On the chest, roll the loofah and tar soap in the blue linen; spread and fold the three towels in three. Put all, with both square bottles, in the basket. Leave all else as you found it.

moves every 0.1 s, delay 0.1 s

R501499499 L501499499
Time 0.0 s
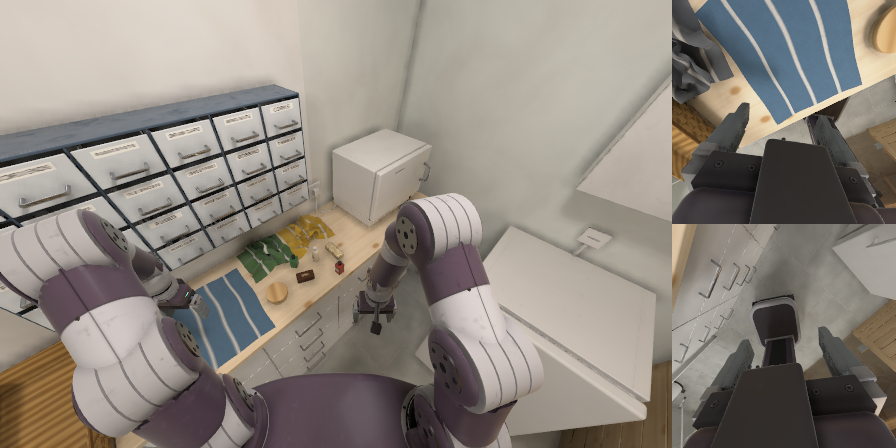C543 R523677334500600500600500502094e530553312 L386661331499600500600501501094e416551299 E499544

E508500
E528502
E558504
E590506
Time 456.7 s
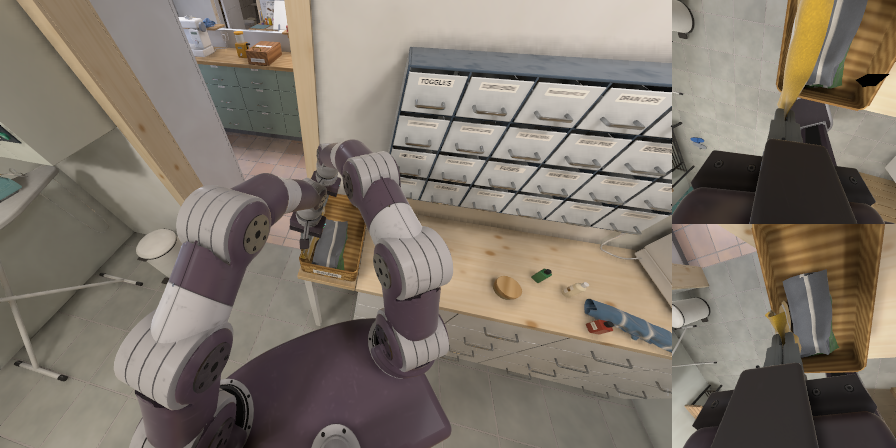C551 R481652404486598514596517478006e511567336 L470651361484598509596517478003e460556302 E480552

R500500510501500502500 L500500510501500502500
R499503515502500504500 L500504516501501503500
R499506518502500505500 L499508518502501504500
R499512516501501505500 L499513515502500505500
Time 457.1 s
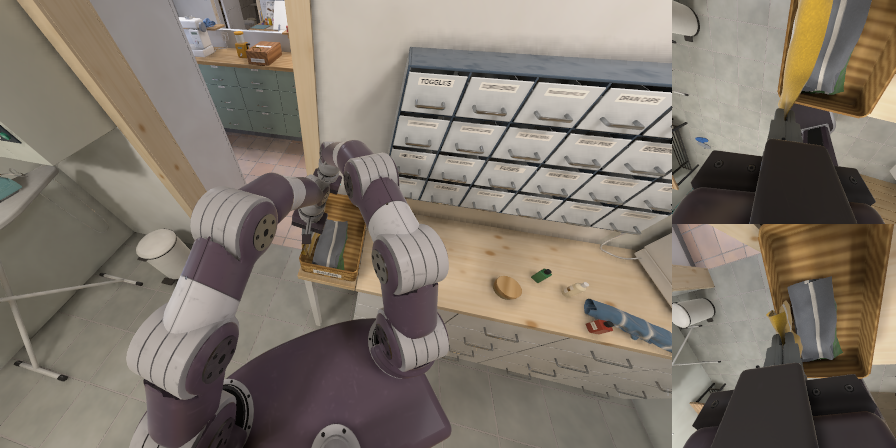C551 R481654411481597515595522478006e511571341 L470653368480597510595522478003e462561307 E480552

R498518511502501505500e501512513 L498519510502500505500e505512507
R498522505502500504500 L498523505502500504500e506518510
R499524501502500504500 L499525501501500504500
R499525499501500504500 L501525499501501503500
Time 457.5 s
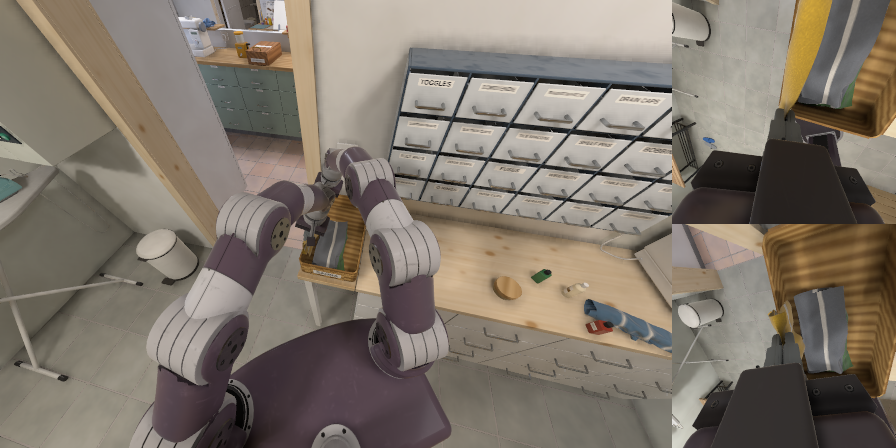C551 R480664414475595517593528478006e512577345 L470663371473596511593529478003e465569311 E480552

R501522498501500503500 L503523498502500503500
R505522497501500503500 L506522496502500503500
R509519496501500503500 L510519496501500503500
R513518495501500503500 L514518495
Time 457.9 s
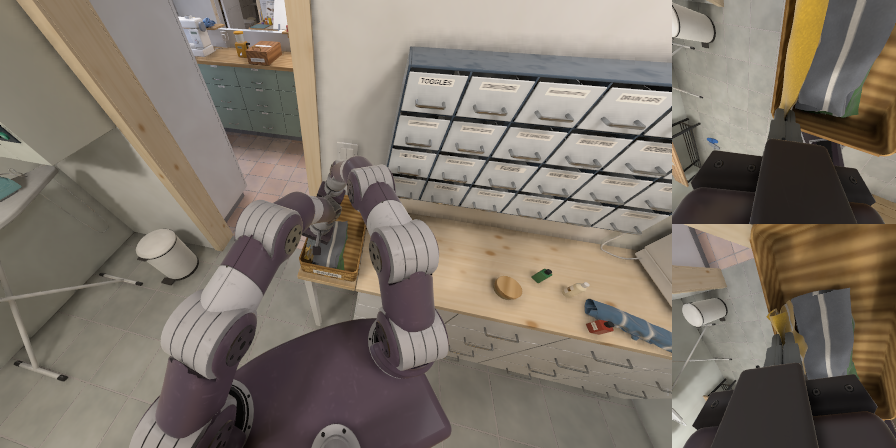C551 R483674414471594517592533479006e514582346 L473673370469594512592533479003e469576313 E480552

R515517495 L517518494501500501500
R516517494500500499500 L517518494500501499500
R517517494500500497500 L517517494500501497500
R516518495500500496500 L516518494500500496500
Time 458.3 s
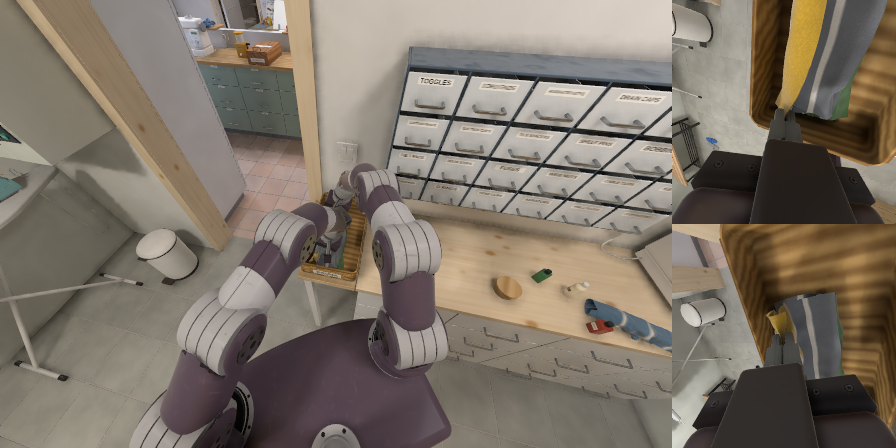C551 R490682412471594518592532479006e517585347 L480681369470595512592532478003e474583314 E480552

R516518494499500495500 L516518495499500495500
R516519495499501494500 L516519495499500494500
R515519495499501494500 L514519495499500494500
R510514496499500495500 L510515496499500495500
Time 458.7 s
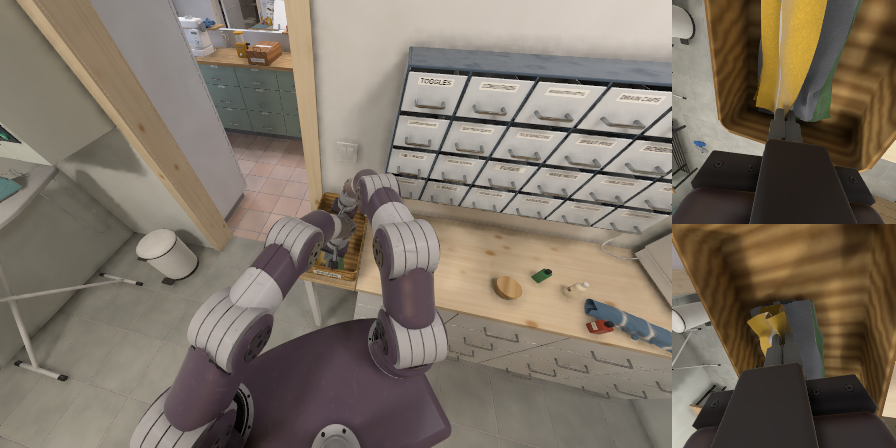C551 R497691410479596516594525478006e519589349 L487690367477597511594525478003e476589315 E480552

R506508497499500496500 L506509497499500496500
R503503498
L499500499500500499500
L499499499
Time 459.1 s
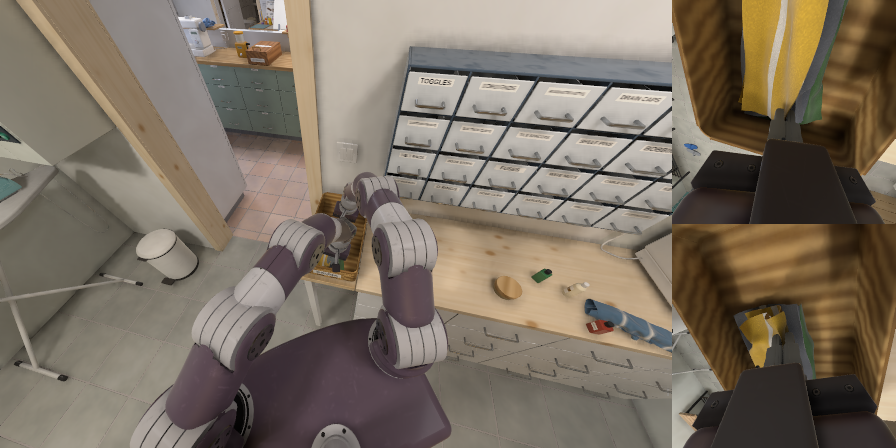C551 R499693410482597515595521478006e518591350 L489692367481598510595521478003e476590315 E480552

hold
R499499499500500500510 L500499499500500500510
R500500499500500499503 L501500498500500499505
R501502498500500498518 L501502498500500498518
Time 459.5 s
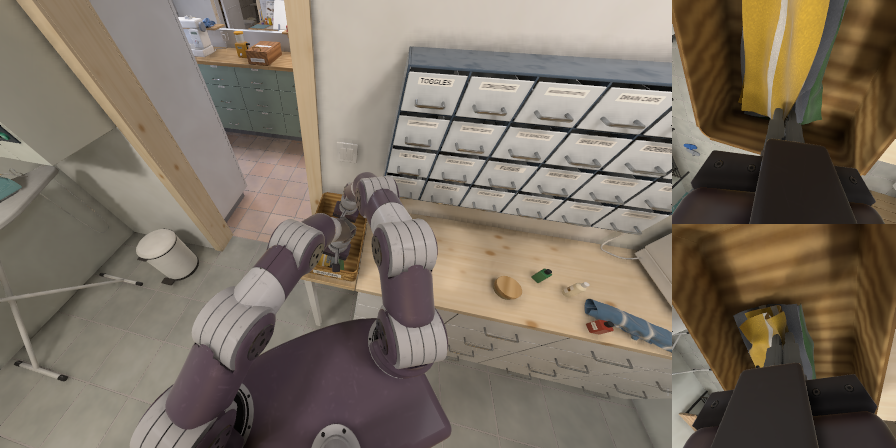C551 R499694410482597515595521478010e518591350 L489692367481598510595521478013e476590315 E480552

R503503497500500498500 L503504498500500498500
R506505497499500497500 L506505497500500497500
R508505497499500497500 L507505497500500497500
R508503497500500498500 L508504496499500498500
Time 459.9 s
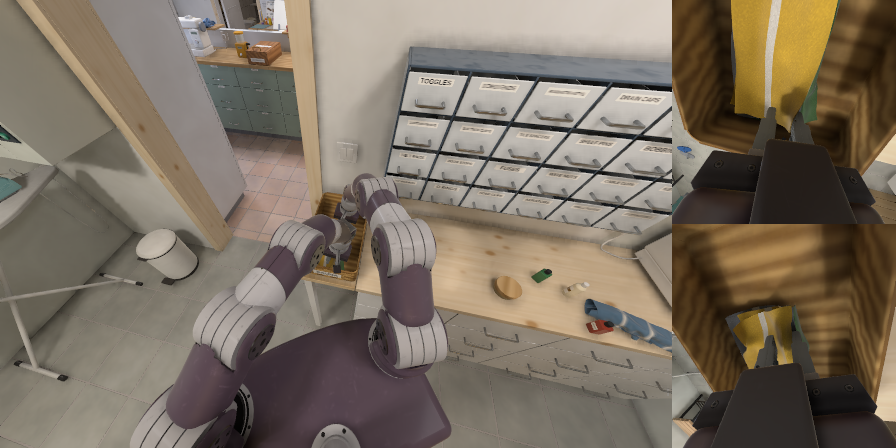C551 R501696409486598514596517477024e518592350 L492695366485598509596517478024e477592316 E480552

R509503496500500498500 L509503496499500498500
R510502496 L509502496500500498500
R508501496500500499500 L507501497
R504499498500500499500 L505500498500500499500
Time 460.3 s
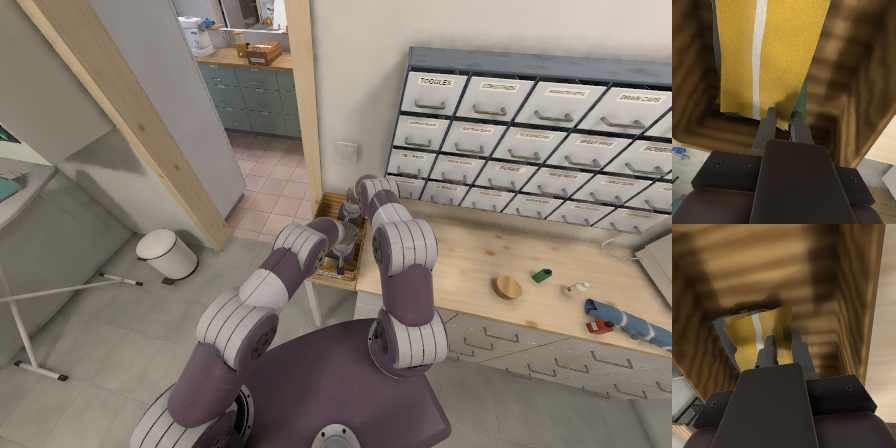C551 R505697408488598514596515477024e520592350 L495696365487599508596515478024e478593315 E480552

R501499499
R500499499
hold
hold
R501494498500500499500 L501494498500500499500
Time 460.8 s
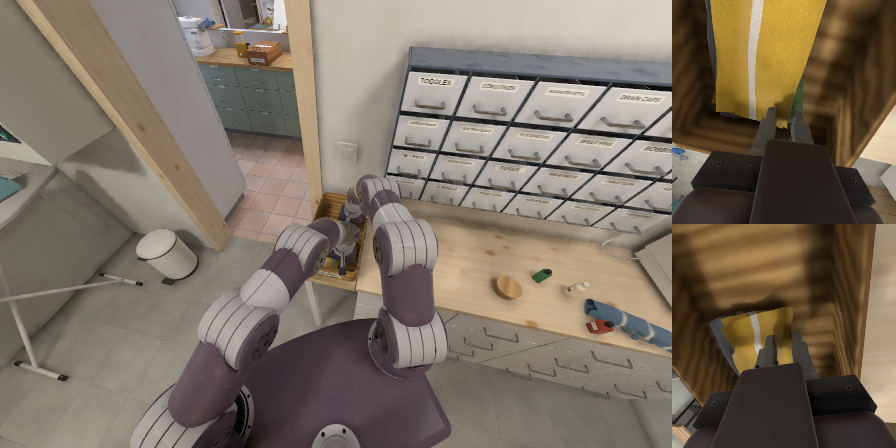C551 R506698408489598514596514477024e520592350 L496696365488599508596514478024e478594315 E480552

R502488498499500497500 L502489498500500497500
R501481498499500495500 L501482499499500495500
R497477499499500493506 L497477499498500494505
R489478501498500492500 L489477501498500493500
